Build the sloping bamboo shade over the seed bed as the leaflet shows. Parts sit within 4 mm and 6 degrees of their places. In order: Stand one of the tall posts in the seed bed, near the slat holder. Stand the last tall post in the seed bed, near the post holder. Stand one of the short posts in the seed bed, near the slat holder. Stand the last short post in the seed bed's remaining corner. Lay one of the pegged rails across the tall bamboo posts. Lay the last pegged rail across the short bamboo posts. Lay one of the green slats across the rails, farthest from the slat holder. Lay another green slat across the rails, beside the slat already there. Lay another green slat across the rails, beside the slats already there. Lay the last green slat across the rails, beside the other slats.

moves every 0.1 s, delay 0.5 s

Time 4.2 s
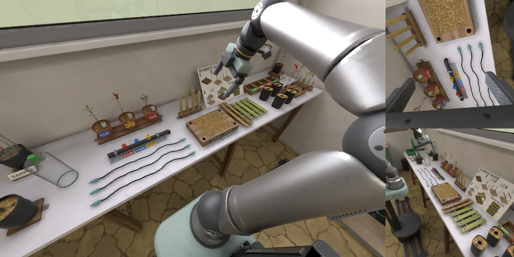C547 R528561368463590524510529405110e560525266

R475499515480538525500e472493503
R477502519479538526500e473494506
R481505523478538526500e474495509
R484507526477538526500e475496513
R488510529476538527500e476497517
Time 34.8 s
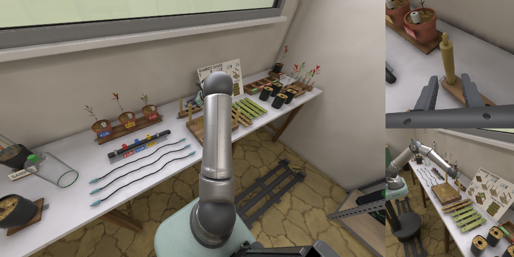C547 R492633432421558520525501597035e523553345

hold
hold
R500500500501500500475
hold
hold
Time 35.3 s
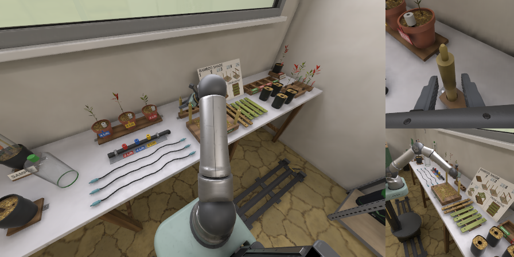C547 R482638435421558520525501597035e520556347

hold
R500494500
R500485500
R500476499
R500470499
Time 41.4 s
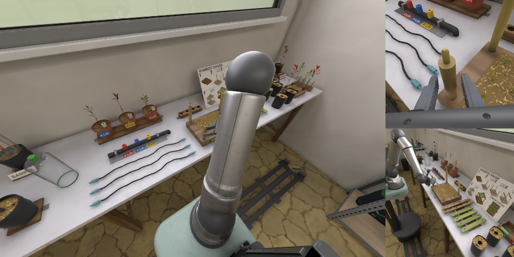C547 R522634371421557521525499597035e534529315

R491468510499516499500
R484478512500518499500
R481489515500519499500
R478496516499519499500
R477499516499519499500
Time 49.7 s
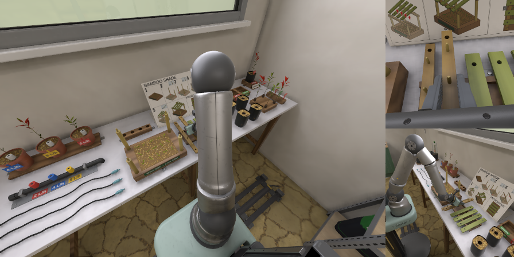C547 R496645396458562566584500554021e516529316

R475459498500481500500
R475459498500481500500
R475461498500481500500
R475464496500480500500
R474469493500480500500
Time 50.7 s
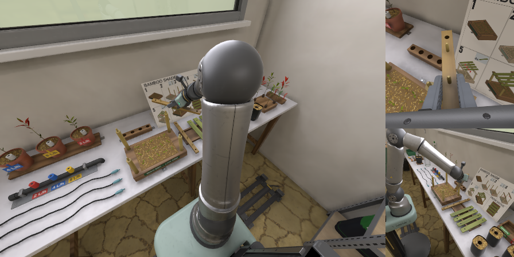C547 R470602394426562526533500594021e518522300

R472502476500481500500
R473504475500481500500
R472504475500481501500
R473505476500482500500
R473505477500482500500
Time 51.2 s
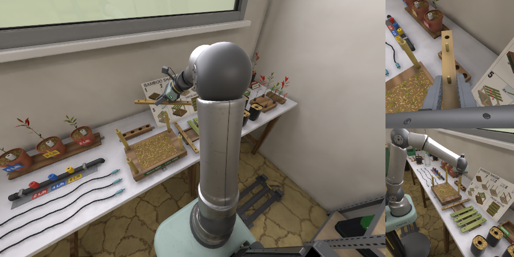C547 R455596385421562498498499600021e515523304

R475507477500482500500
R479511480499485500500
R487515487499491500500
R495517495500496500500
R499512499
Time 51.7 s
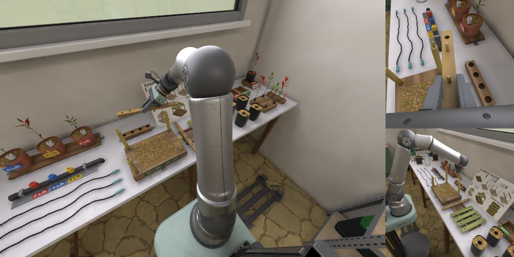C547 R440599372427562471463499593021e510526310

hold
hold
hold
R500500500
R500502500
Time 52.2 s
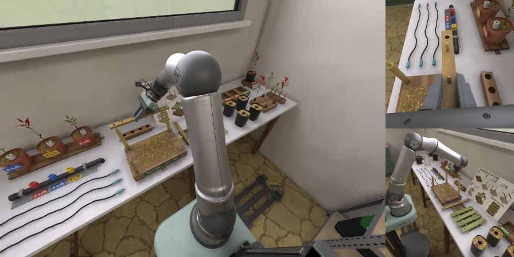C547 R433606366432561459449500586021e506530316

R500504500
R500506500
R500506500
R500505500
R500505500
R500505500
R500505500
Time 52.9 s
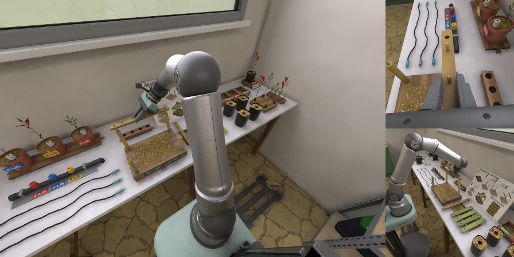C547 R433607366432562460449500586021e506530316

R500505500
R500506500
R500506500
R500505500
hold
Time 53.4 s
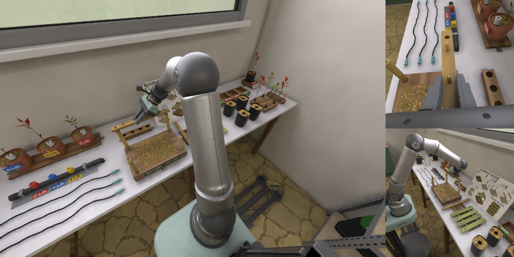C547 R433610366432562460449500586021e506531317

hold
hold
hold
hold
hold
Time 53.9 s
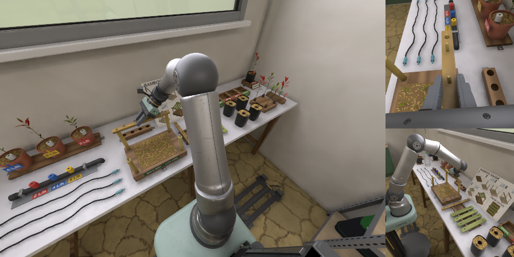C547 R433613366432562460449500586021e505531318

R500500500500500500515
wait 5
R500499500
R502490501
R504479502
R512473503500503500500
R521474506500508500500
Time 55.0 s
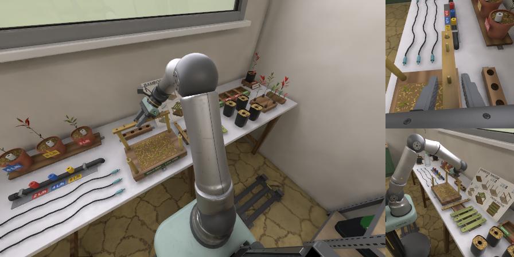C547 R433613366432562460449500586036e505531318

R533481509500513500500
R542490511500517500500
R547494512500518500500
R546496512500518500500
R541499512500519500500
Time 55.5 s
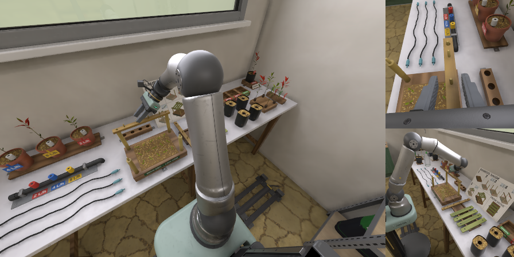C547 R439603368430562464454500589036e509528312

R538503512500519500500
R532509511500519500500
R527514511500519500500
R522518510500519499500
R517523509500519499500
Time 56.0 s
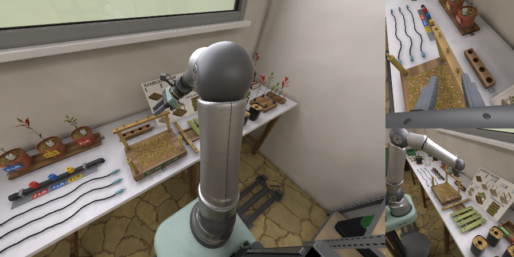C547 R462599374422562489486500599036e517522300

R512527509500519500500
R510529509500519500500
R509531509500519500500
R509531508500519500500
R509531508500519500500
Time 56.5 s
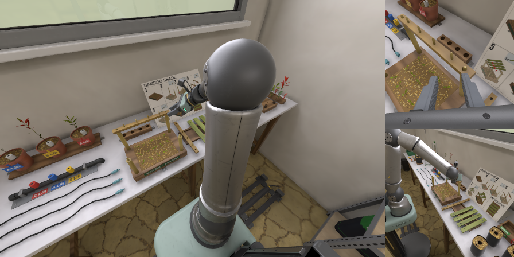C547 R476608379423562518522500597036e520520294

R509531508500519500500
R510531508500519499500
R510531507500519499500
R510529507500519500500
R510527507500518500500
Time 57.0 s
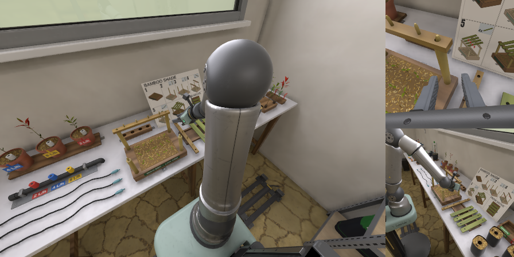C547 R482624384434561544556500583036e520521298

R508521506500514500500
R505514504501509500500
R503507502501505500500
hold
R500500500
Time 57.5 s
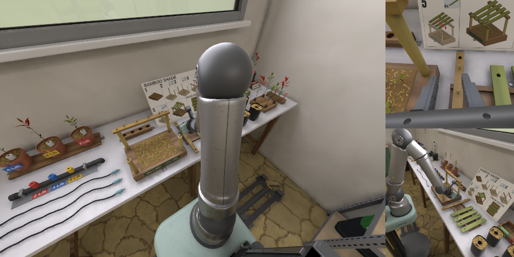C547 R487641388454562563581500559036e516525308

hold
R500501500
R500508501
R499516502
R498521503
R498521503
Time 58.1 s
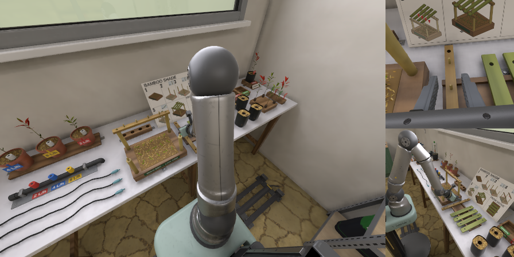C547 R489645389459561568586500552036e513526311

R498520503
R498517502
R499510501
hold
hold
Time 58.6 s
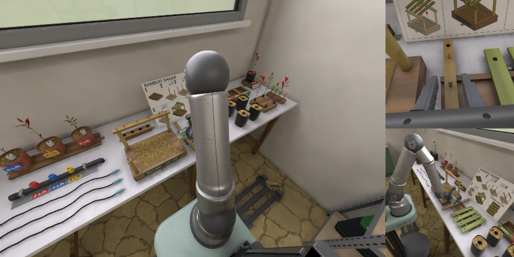C547 R488653390459561568586500552036e511532320

R500499500500500500476
hold
hold
hold
R500498500
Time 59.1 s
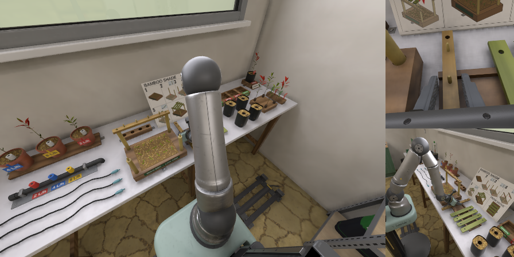C547 R488658390459561568586500552036e509535325

R500489500
R501478500
R501470500500499500500
R499464500499497500500
R498457500499493500500
R498452500500488500500
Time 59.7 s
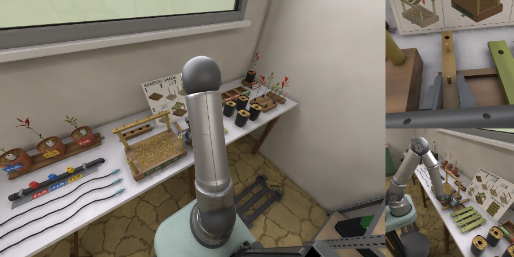C547 R488657390459561568586500552021e509534323

R499449500501485500500
R499448499500484500500
R498447497500482500500
R497448496500481500500
R495454491499481500500
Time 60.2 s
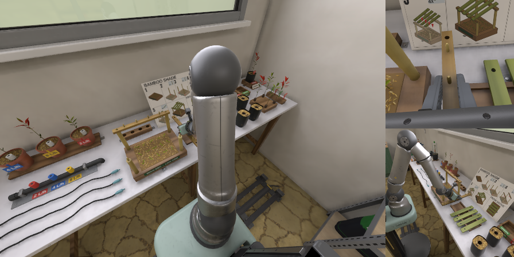C547 R487637390454562564581500558021e517523303

R492463486499481500500
R489473481500480500500
R486482477500480500500
R483491471500481500500
R481499467500481501500
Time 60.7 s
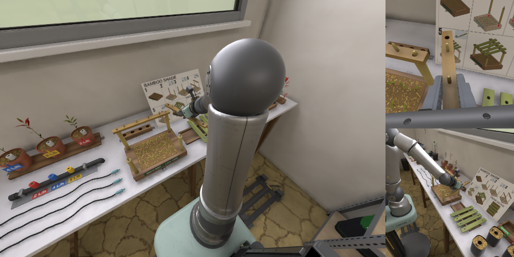C547 R486608389436561547559499581021e521519288

R479505464500480501500
R479509463499480500500
R479510461499480500500
R479510461500480500500
R479509462500481500500
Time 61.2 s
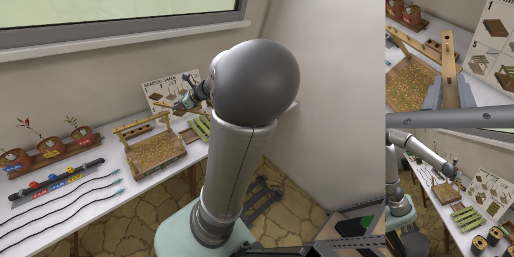C547 R479598376424562521526499597021e521518285

R480509462500481500500
R480509463500481500500
R480510462500480500500
R482512464500482500500
R485514469499484500500
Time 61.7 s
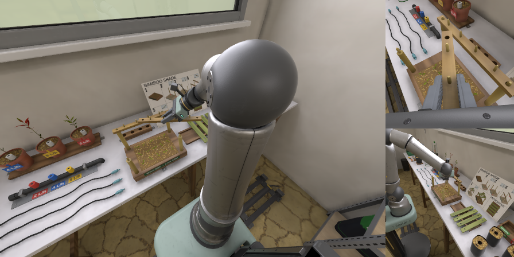C547 R467602356422562491488500599021e519518284

R490517480499489500500
R495520491500495500500
R499513497
hold
hold
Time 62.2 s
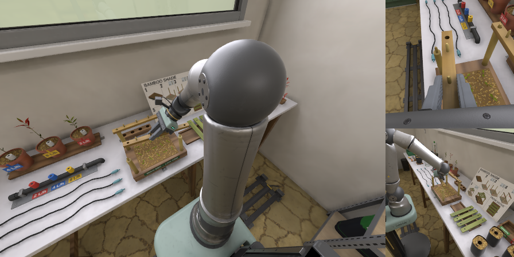C547 R456608336430562465455499589021e517518287

hold
hold
R500502500
R500505500
R500506500
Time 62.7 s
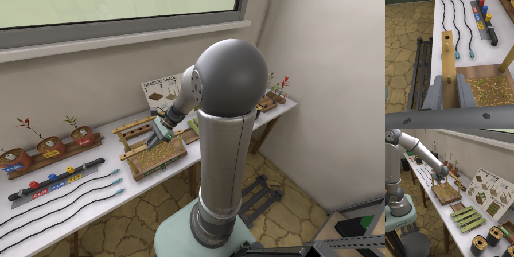C547 R454615332432561459448500585021e515519291

R500505500
R500505500
R500505500
R500505500
R500505501
R500505501
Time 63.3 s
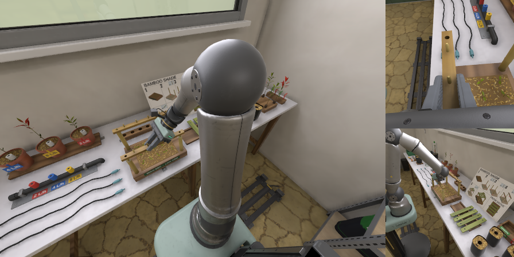C547 R454617332432561459448500586021e515520292

R500505500
R500506499
R500505500
R500503500
hold
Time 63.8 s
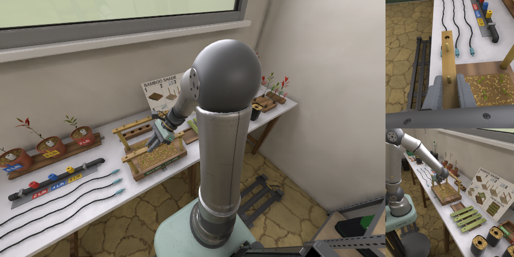C547 R454619332432561459448500586021e515520295

hold
hold
hold
hold
R500500500500500500515
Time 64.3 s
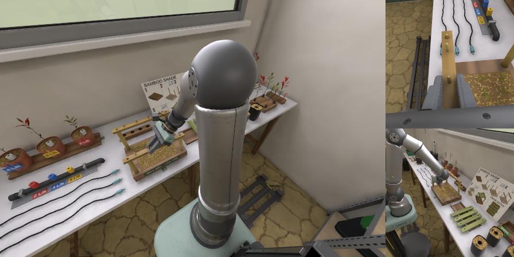C547 R454622332432561459448500586021e514521296

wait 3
R501496501
R502486501
R505478504500501500500
R509474509500504500500
R515476517500508499500
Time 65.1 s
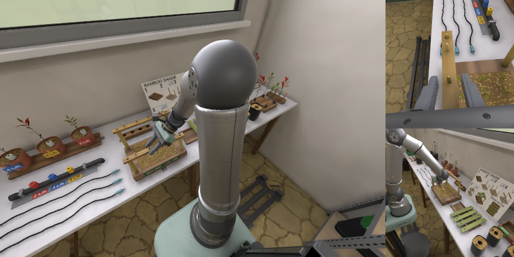C547 R454622332432561459448500586036e514521296

R524482526500513499500
R530489533500516499500
R532492536499518499500
R532494536499518499500
R532497536500518499500
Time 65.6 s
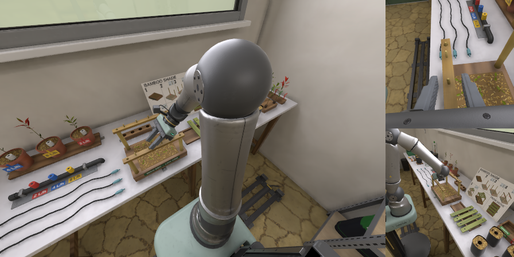C547 R458611336430562464454500589036e517519288

R532502535500518499503
R532505535500518499500
R533509536500518499500
R534514536500518499500
R533519536500518499500
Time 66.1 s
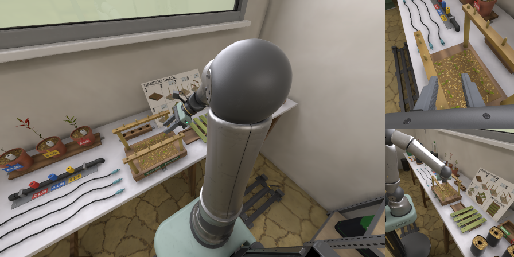C547 R476606355423563488485501599036e520518287

R533522535500518499500e509506521
R533525534500518499500
R534526534500518498500
R533526534500518498500
R533526534500518499500
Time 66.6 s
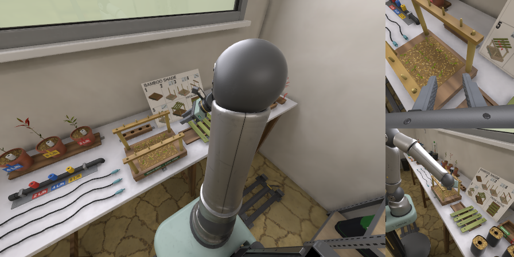C547 R494613374425564513519502598039e523520296

R534526534500517499500
R534526534500517499500
R534526534500518499500
R534527533500518498500
R533526532501517498503
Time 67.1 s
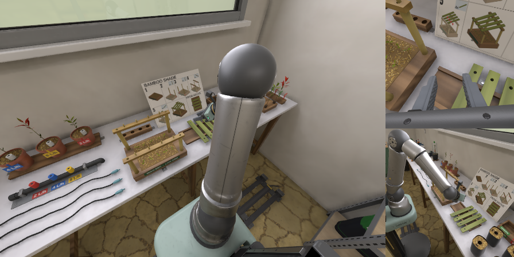C547 R513627393435566537551502586039e528526310

R532524531501516499500
R527520527500514499500
R519515520500511499500
R511509512500507499500
R505503505
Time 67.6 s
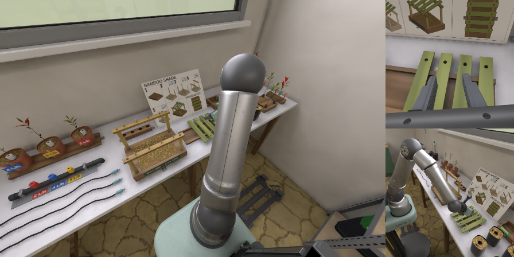C547 R532641411451567556576501565041e534534324

hold
hold
hold
R499507501
R498513503
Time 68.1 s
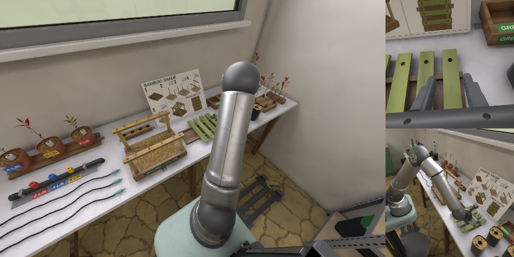C547 R542648420462568563586500552042e536540331

R498517504
R498517503
R498516502
R499512502
R500507501
hold
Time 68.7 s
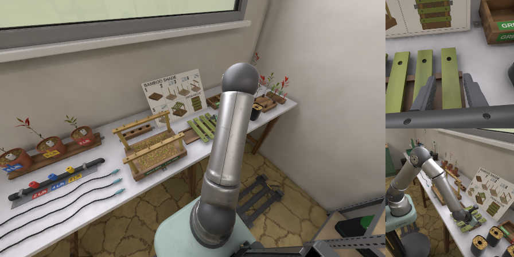C547 R541652421462568563586500552042e537543334

hold
R500500500500500500480
hold
hold
hold
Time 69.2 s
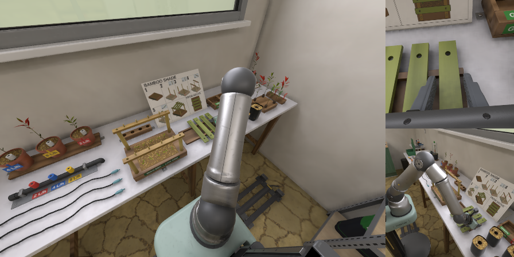C547 R541658422462568563586500552042e537546337

R500498500
R500490500
R500480499
R498472498
R495468497
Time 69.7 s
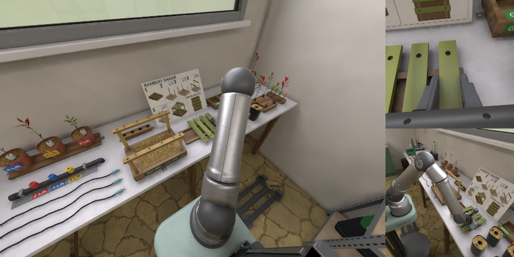C547 R541658422462568563586500552031e537546337

R489466493501500501500
R482465488
R475464484501500501500
R470464481502500501500
R468466478503500502500
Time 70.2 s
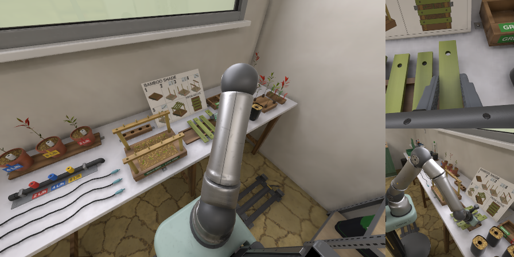C547 R540647421462568563586500552031e535539330

R467468477503499502500
R467471476504499503500
R465472474505500503500
R465473474505500503500
R464474474505500503500
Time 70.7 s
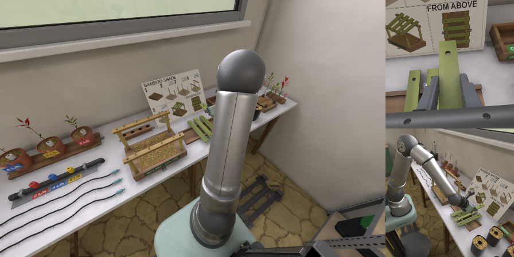C547 R526628412461565566586500551031e528527312

R466476475505500503500
R470477476505500503500
R476482482503499503500
R484488488502499502500
R492495495
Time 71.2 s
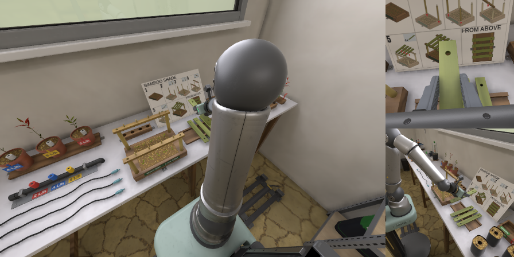C547 R507612398458556571586500551031e522519290

hold
hold
hold
R500499500 B500501500
B500506500
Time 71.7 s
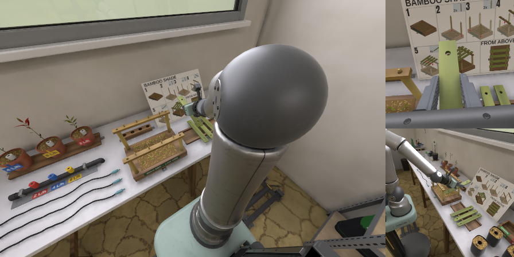C547 R495604390456551574586500552031e521517276

B500516500
B500528500
B500539501
B501548501
B501555501
B500561500
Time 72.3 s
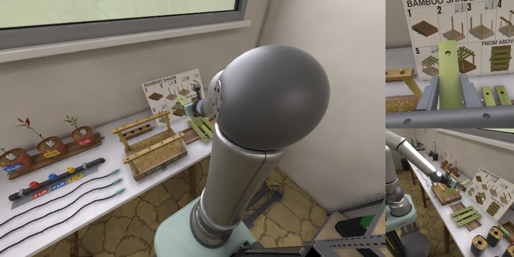C547 R495604390455551574586500552031e520517275

B500564500
B500565501
B500563501
B501561501
B501556501
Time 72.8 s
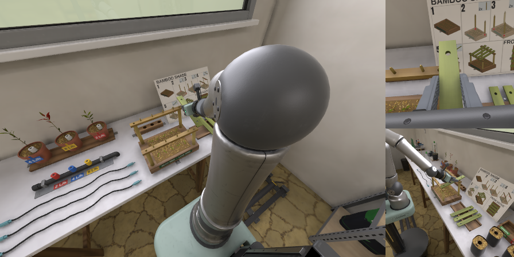C547 R495604390455551574586500552031e518517274

B500548500
B500539500
B500529500
B500518500
B500507500
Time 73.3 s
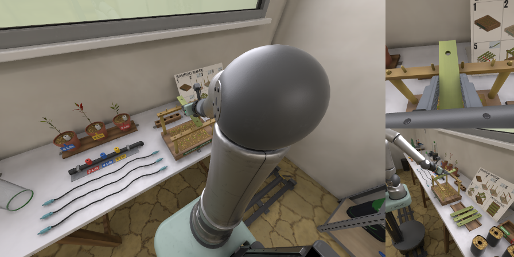C547 R495604390455551574586500552031e519517275

hold
hold
hold
hold
hold
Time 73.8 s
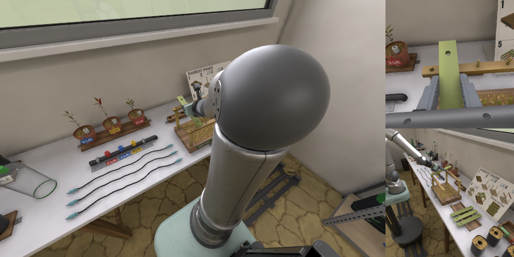C547 R495604390456551574586500552031e521517276

R500502500
R500505499
R500506499
R500506499
R500505499500501500500
R500503500
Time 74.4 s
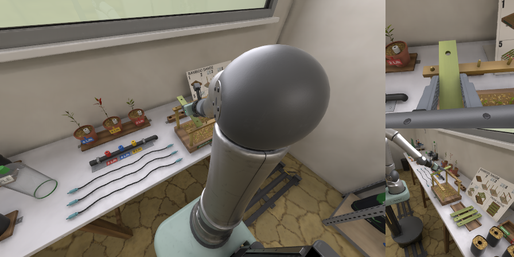C547 R495604390455551574586500552031e521517277

R499503500
R500504500
R500505500
R500505500
R500505500
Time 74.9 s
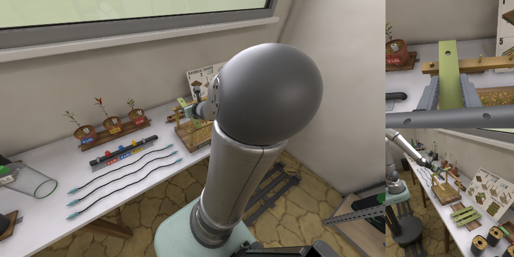C547 R495607389456550574586500551031e521517278

R500505500
R500505500
R500505500
R500504500
R500505500
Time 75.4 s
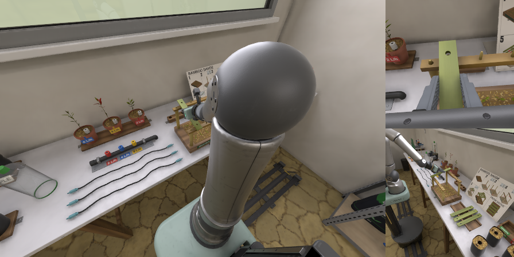C547 R495609389456551574586500551031e521517280

R500504500
hold
hold
hold
hold
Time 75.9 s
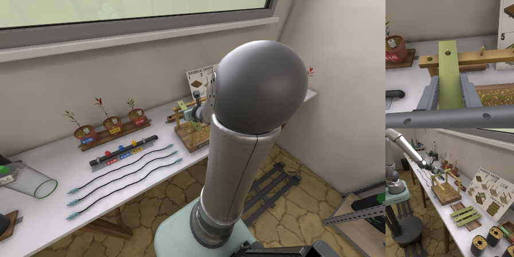C547 R495612389456551574586500551031e521518283

R500500500500500500511
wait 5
R500499500
R501490499
R503480499
R508474502499500500500
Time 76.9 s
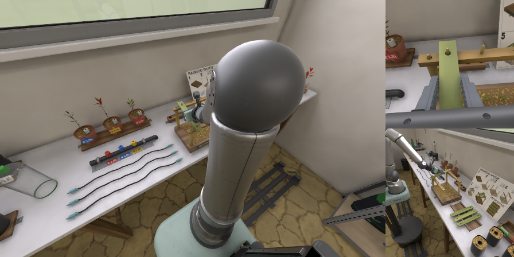C547 R495613389456550574586500551042e521518283

R515474508
R527480517499500499500
R537488524498500498500
R542498528497500499500
R543505528498500499500
